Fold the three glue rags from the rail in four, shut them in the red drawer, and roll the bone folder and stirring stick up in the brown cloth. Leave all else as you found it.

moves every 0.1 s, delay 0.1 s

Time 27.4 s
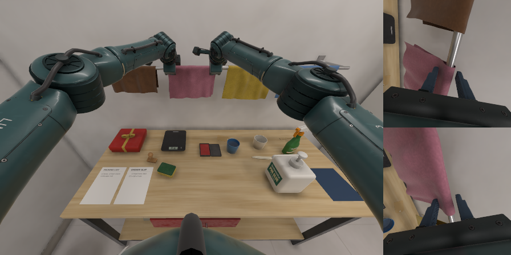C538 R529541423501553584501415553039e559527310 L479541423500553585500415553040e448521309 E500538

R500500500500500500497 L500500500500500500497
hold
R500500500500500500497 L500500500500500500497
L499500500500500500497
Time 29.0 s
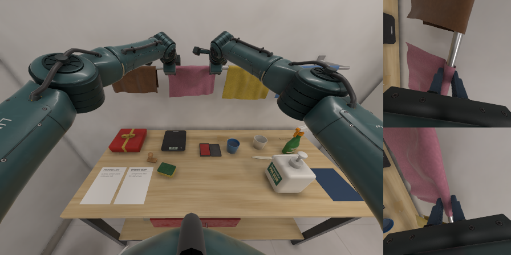C538 R529540423501553585501415553019e559527310 L479541423500553585500415553019e447521309 E500538

L500499500500500500497
hold
hold
hold
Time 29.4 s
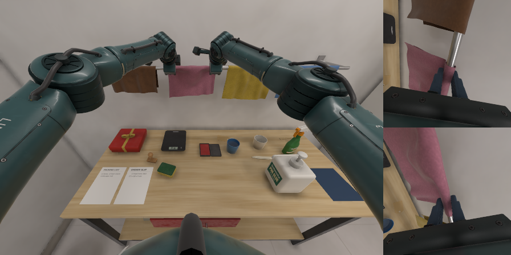C538 R529540423501553585501415553019e559527310 L479541423500553585500415553019e447521309 E500538

hold
hold
hold
hold
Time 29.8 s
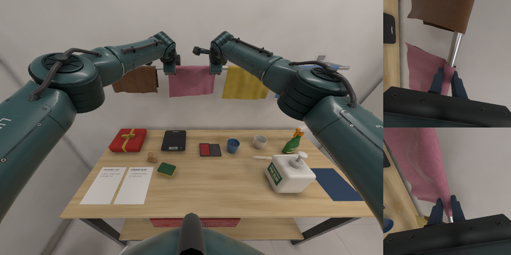C538 R529540423501553585501415553019e559527310 L479541423500553585500415553019e447521309 E500538

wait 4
R500501499
R500500498 L500499499
R500500497 L500498498
L500498498
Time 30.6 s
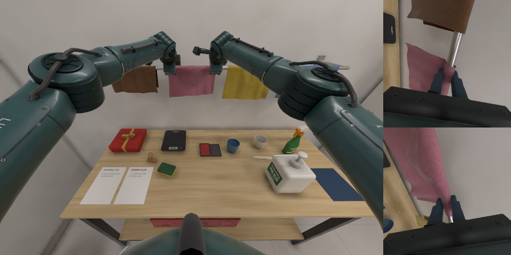C538 R529540422501553585501415553019e560527310 L479541423500553585500415553019e447520308 E500538

R500499496 L500497497
R500499496
R500499496 L500497497500500500497
R499499495 L500497497
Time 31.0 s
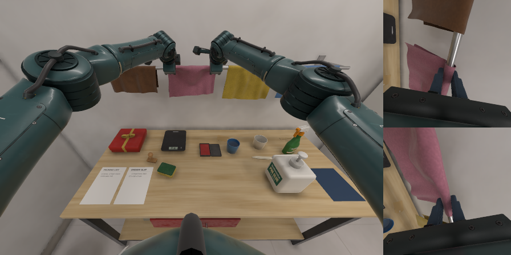C538 R529540422501553585501415553019e561526309 L479540422500553585500415553018e446520308 E500538

R499499495 L500497497
R500499495 L500497496
R500499495 L500496496
R500499495 L500496496
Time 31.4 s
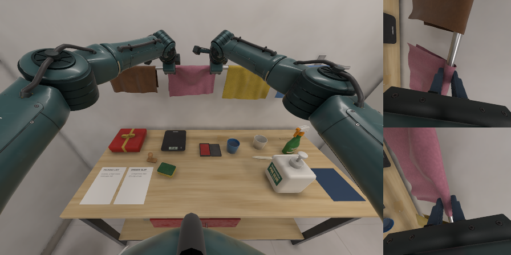C538 R529539421501553585501415553019e563526309 L479540421500553585500415553018e445519308 E500538

R499499495 L500497496
R499499495 L501497496
R499499495 L501497496
R499499495 L501496496
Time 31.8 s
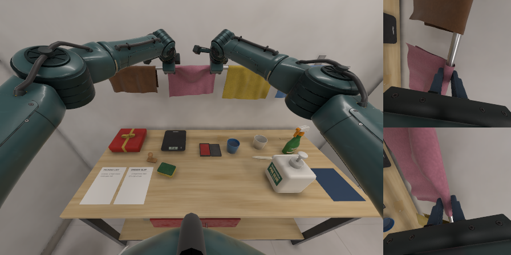C538 R529539420501553585501415553019e564526309 L479539420500553585500415553018e444518308 E500538

R499499494
R499498494 L500496496
R500499494 L500496496
R500499495 L500496496
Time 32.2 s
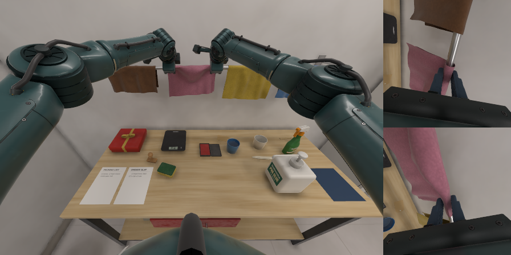C538 R528538419501553585501415553018e565525309 L479539420500553585500415553018e443517307 E500538

R500501497499500500497 L500497498501500500497
R500500499 L500500500500500500497
R500499499499500500497 L500501500
R500499499500500500497 L500500499500500500497
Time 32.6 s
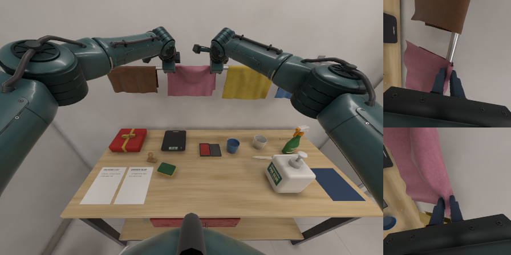C538 R529538418501553585501415553013e566525309 L479537419500553585500415553013e442516308 E500538

R500499499
R500499498500500500497 L500500499500500500497
L500500498e499495498
R500498498500500500497 L500499498
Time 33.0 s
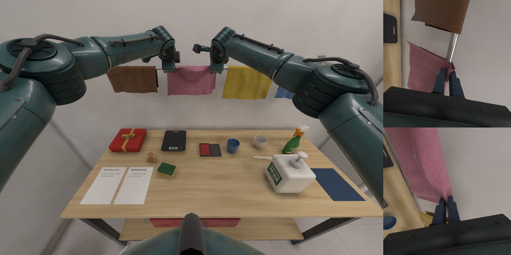C538 R528538417501553585501415553005e567525309 L479537418500553585500415553010e441515307 E500538

L500499498
R500499498 L500499498500500500497
R500499498 L500499498
R500499498 L500499498
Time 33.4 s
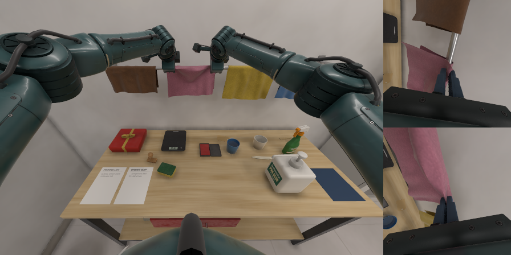C538 R528537417501553585501415553003e568525309 L479537417500553585500415553008e440514306 E500538

R500499498500500500507 L500499498
R500499498
L499499499
hold
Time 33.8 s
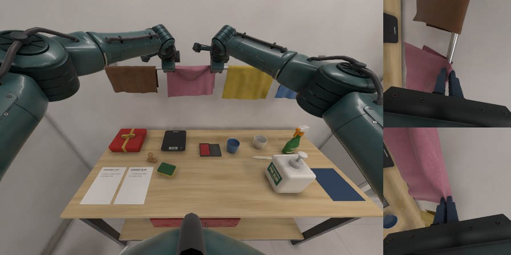C538 R528537416501553585501415553003e568524309 L479537417500553585500415553008e439514306 E500538

hold
hold
hold
hold
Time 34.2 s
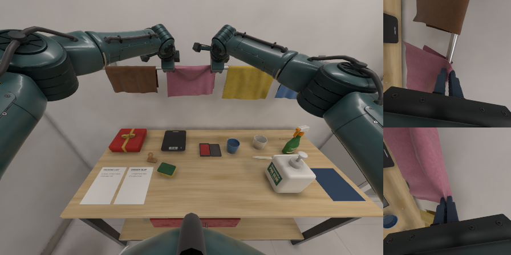C538 R528537416501553585501415553003e568524309 L479536416500553585500415553008e439514306 E500538

hold
hold
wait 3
R500495497500500500505 L501495497
R500489494499500500500e502489497 L500489494499500500500
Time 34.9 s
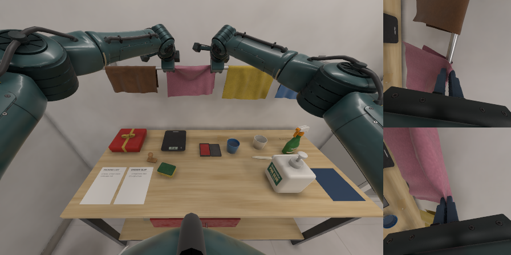C538 R528536415501553585501415553003e569524309 L479536416500553585500415553008e439513306 E500538

R500482489e504487497 L500482489
R501478486498500500500e506487495 L500480486498500500500
R501479484 L500480484497500500500
R501481483498499500500 L499482483
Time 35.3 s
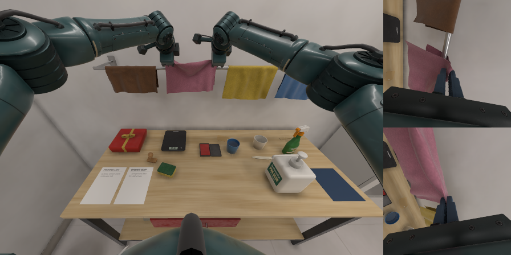C538 R528528410501555583501417555003e571519307 L479528411500555583500417555008e437508304 E500538

R500485482498499500500 L500485482498501500500
R500487481498500500500 L500488481498501500500
R499490480498500500500 L500491480497500500500
R500493480497500500500 L500493479
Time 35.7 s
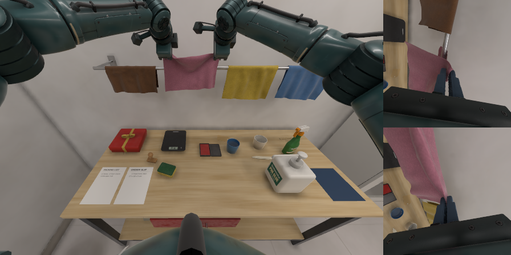C538 R528523402500557582500418557003e576515305 L479523403501557582501418557008e432503300 E500538

R500497478497500500500 L500497478498500500500e488488490
R501500477497500500500 L499500477497500500500
R500502474497500500500 L500503474496500500500
R500505472497500500500e516495493 L500505472496500500500
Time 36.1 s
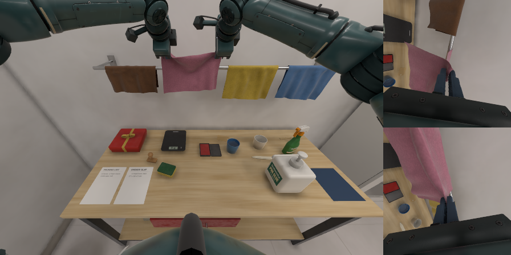C538 R528522392500560580500420560003e581514302 L479522393501560580500420560008e426499296 E500538

R500508470496500500500 L500507470496500500500
R500509469496500500500 L500509469496500500500
R500510470496500500500 L501511470497500500500
R500512471496500500500 L500513471497500500500e487494490
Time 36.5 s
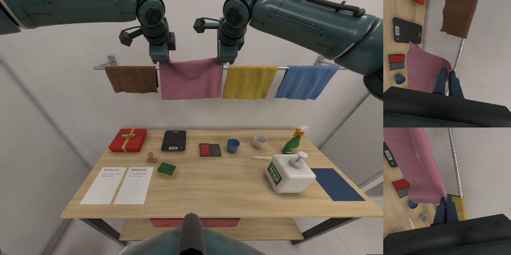C538 R528526380500564577500423564003e588513300 L479526380501564577501423564008e419497292 E500538

R500513473496500500500 L499513473496500500500e489494490
R500514475497500500500 L499513476496500500500
R500516478498500500500 L500516478
R500519480498500500500 L500519480498500500500
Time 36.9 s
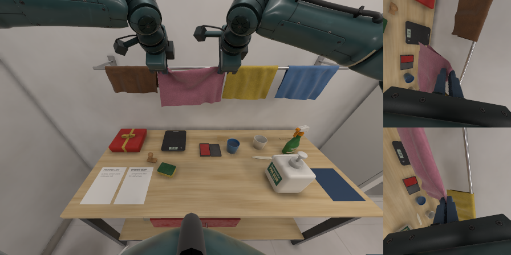C538 R528532369500567574500426567003e593515298 L478532370501567574501426567008e415495289 E500538

R500522481498500500500 L500522481
R500525481498500500500e509505497 L500525481498500500500
R500528482498500500500 L500529481
R500530482 L500531482
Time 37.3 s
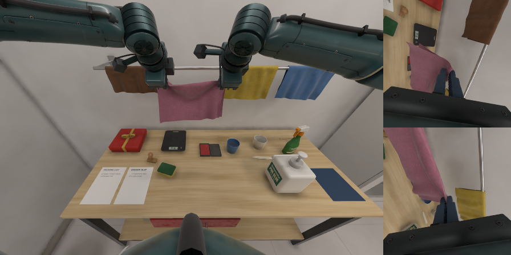C538 R528542361500568573500427568003e597518296 L478542361501569573501427569008e411497288 E500538

R500534483498500500500 L500534484498500500500e497505502
R500536484 L501536485
R500539486498500500500 L501538486
R500539487 L500539487498500500500
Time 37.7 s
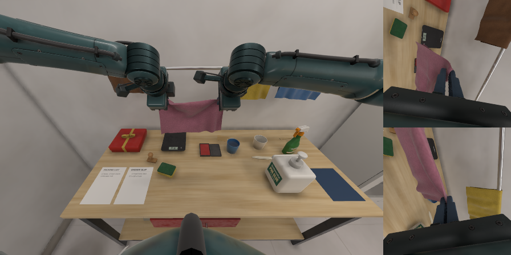C538 R528557355500570572500428570003e600524297 L479557355501570572501428570008e410500290 E500538

R500533490 L500533490
R500524493499500500500 L500524493
R500513496 L500513496
Le502499500
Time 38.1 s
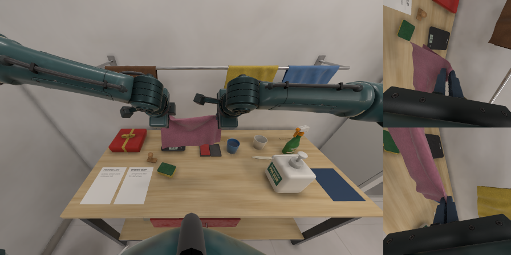C538 R528568351500571571500429571003e601529297 L478568352501571571500429571008e410504293 E500538

R500500500
hold
hold
hold
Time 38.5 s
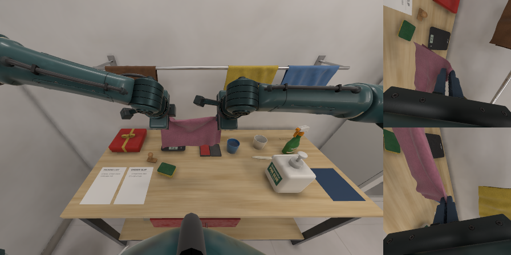C538 R528568351500571571500429571003e601529297 L478568352501571571500429571008e411503292 E500538

hold
hold
hold
hold
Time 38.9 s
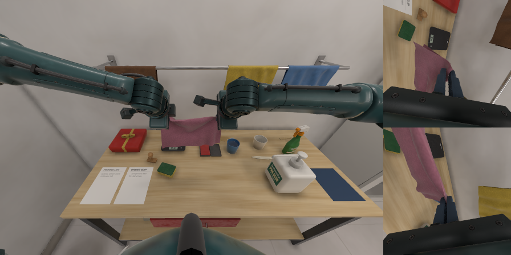C538 R528568351500571571500429571003e601529297 L478568352501571571500429571008e411503292 E500538

hold
hold
hold
hold
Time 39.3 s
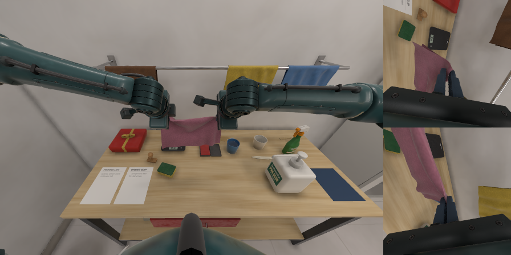C538 R528568351500571571500429571003e601529297 L478568352501571571500429571008e411503292 E500538

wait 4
R496511499e495501503 L495511499
R491523497 L490523497
R484536496 L484537496
R481544495 L480544495
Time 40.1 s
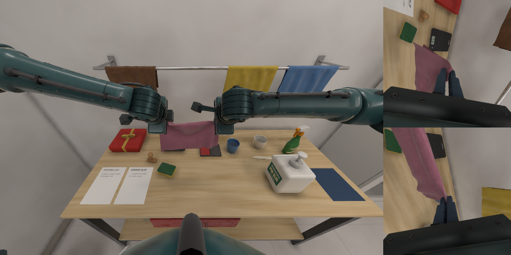C538 R524576351500571571500429571003e598532300 L475576351501571571500429571008e408507294 E500538

R481547494 L479547494
R482546493 L480546493e484536505
R483543493 L482544493e482540503
R484541493e482521508 L483542493e483542501
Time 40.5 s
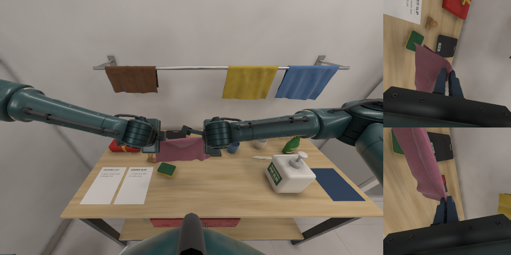C538 R517595348501571571500429571003e590542305 L466595348501571571500429571008e401521296 E500538

R486538493e484520506 L484538493e487535499
R488536493e485520504 L486536493e486533496
R490534493e487521503 L488534493e488533496
R491531493e488518502 L490532493
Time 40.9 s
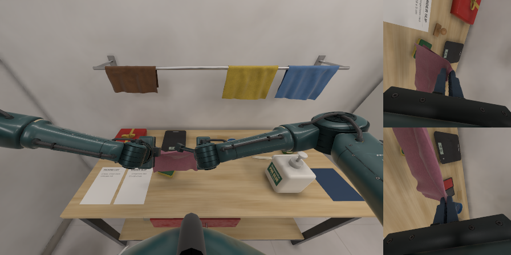C538 R512611346501571571500429571003e583551307 L461611346501571570500430571008e396536295 E500538

R493529492500500501500 L492528493
R495527492e496512500 L495526493e496523497
R497524493e494515498 L497524493e496527497
R498522493 L498523493
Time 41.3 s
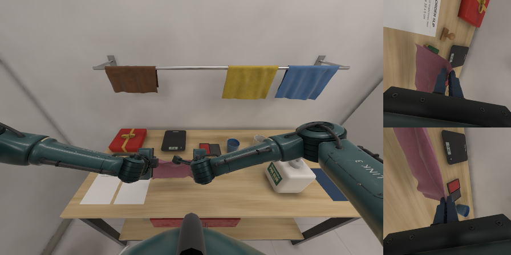C538 R509622343500570571501429570003e579558307 L458622343501571571500429571008e394546293 E500538

R499520493 L499520493
R500517493 L500517492
R500516492 L500515492
R500514492 L500514492
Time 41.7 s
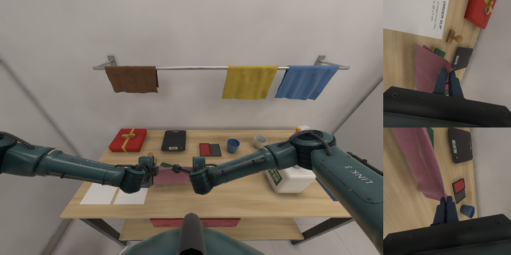C538 R509630340500571571501429571003e578563306 L458630340501571571500429571008e394552293 E500538

R500512491 L500513491
R500511489 L500512489
R500511487 L500511487
R500509486 L500509486e498516493
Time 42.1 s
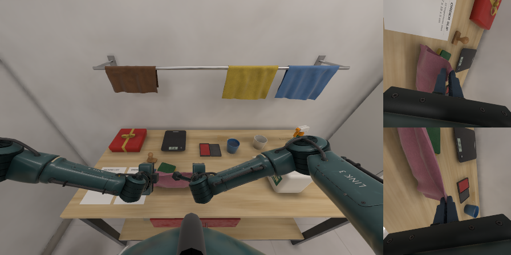C538 R509635335500570571500429570003e577567305 L458635336501571571500429571008e394556292 E500538

R500509484 L500509485e497516492
R500509484 L500508484
R500509485 L500509484
R500510486 L500510485
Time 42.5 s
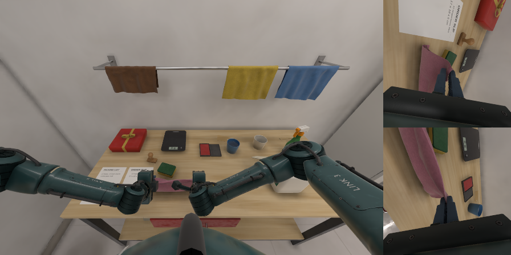C538 R509639329500570571500429570003e576571304 L458638329501571571500429571008e393561290 E500538

R500510486e496507498 L500511486
R500511486e495507498 L500511487
R500511487 L500511487
R500512487 L500512487e500514494
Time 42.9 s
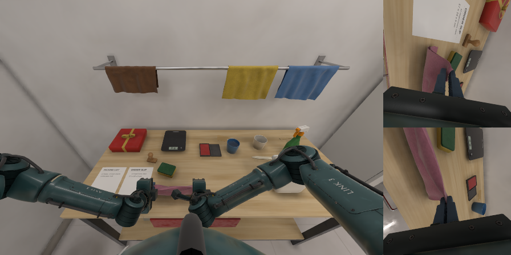C538 R509643323500570571500429570003e575574302 L458643323501571571500429571008e394565288 E500538

R500512487 L500512487e498517490
R500512488 L500512487e500516491
R500512488 L500512488
R500513487 L500513488
